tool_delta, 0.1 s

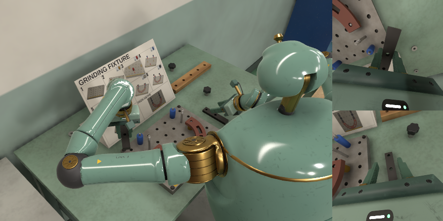R 253 898 953, -56 67 49, 66 0 75, 50. L -123 825 721, 0 100 1, -98 1 -19, 28. Base. Camera 960, 2 70 72, 100 -3 0

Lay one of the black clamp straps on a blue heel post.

L499477499500500481472 B500500500
